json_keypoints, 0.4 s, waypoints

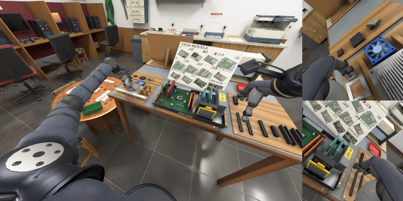R 499 -151 996, 0 0 -100, 100 0 0, 96, tips 15 -12 123, 21 106 124, 4 106 125, -13 107 122, -28 104 102. L 653 501 821, 0 0 -100, -100 -2 0, 47, tips 15 -15 124, 23 -78 125, 6 -78 125, -10 -42 56, -22 -41 51. Base. Camera 125 36 1262, 66 32 -68, 44 -90 0
{"right": {"points": [499.6, -151.2, 1115.8, 441.5, -151.1, 995.9, 557.5, -151.2, 995.8], "thumb": [15.0, -12.0, 123.1], "index": [21.1, 105.6, 124.2], "middle": [4.0, 106.3, 125.3], "ring": [-12.5, 106.7, 121.6], "little": [-28.1, 104.4, 102.2]}, "left": {"points": [652.4, 500.8, 940.6, 618.8, 500.0, 820.5, 686.2, 501.5, 820.6], "thumb": [15.2, -15.2, 124.2], "index": [23.4, -77.6, 125.4], "middle": [6.5, -77.6, 125.3], "ring": [-10.0, -42.0, 56.0], "little": [-21.9, -41.3, 50.7]}, "base": [0.0, 0.0, 0.000]}

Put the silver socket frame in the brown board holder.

{"right": {"points": [499.0, -151.1, 1115.8, 440.9, -151.1, 995.9, 556.9, -151.1, 995.8], "thumb": [14.9, -12.0, 123.1]}, "left": {"points": [652.0, 500.6, 939.6, 620.2, 500.0, 819.7, 683.2, 501.4, 819.5], "thumb": [15.2, -16.0, 124.2], "index": [23.5, -77.5, 125.3], "middle": [6.5, -77.0, 125.3], "ring": [-9.6, -40.8, 57.0], "little": [-20.7, -39.6, 52.0]}}
